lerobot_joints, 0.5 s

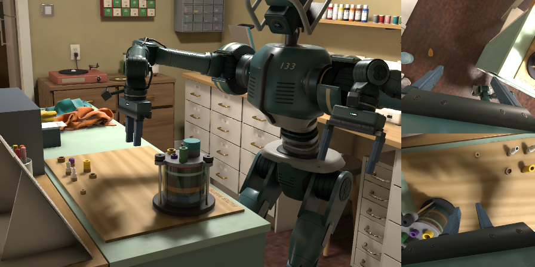R joints 103 37 -100 90 -83 86 -120, 517 -177 168, 6 -1 -100, -13 -99 0, 35. L joints 130 97 -108 127 -91 92 -151, 359 407 220, 34 0 -94, -1 -100 0, 110. Torso joints 355. Base. Camera 1332 928 575, -67 -69 -27, -72 70 2
{"right_j1.pos": 102.8, "right_j2.pos": 36.9, "right_j3.pos": -100.0, "right_j4.pos": 90.0, "right_j5.pos": -82.9, "right_j6.pos": 86.1, "right_j7.pos": -120.3, "right_grip.pos": 32, "left_j1.pos": 129.7, "left_j2.pos": 97.4, "left_j3.pos": -108.4, "left_j4.pos": 126.7, "left_j5.pos": -91.3, "left_j6.pos": 92.2, "left_j7.pos": -150.5, "left_grip.pos": 100, "t1.pos": 354.9, "forward.pos": 0.0, "left.pos": 0.0, "turn_left.pos": 0.0}

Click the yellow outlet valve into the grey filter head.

{"right_j1.pos": 99.5, "right_j2.pos": 48.5, "right_j3.pos": -102.8, "right_j4.pos": 86.0, "right_j5.pos": -85.1, "right_j6.pos": 84.2, "right_j7.pos": -132.8, "right_grip.pos": 36, "left_j1.pos": 129.7, "left_j2.pos": 97.4, "left_j3.pos": -108.4, "left_j4.pos": 126.7, "left_j5.pos": -91.3, "left_j6.pos": 92.2, "left_j7.pos": -150.5, "left_grip.pos": 100, "t1.pos": 355.0, "forward.pos": 0.0, "left.pos": 0.0, "turn_left.pos": 0.0}
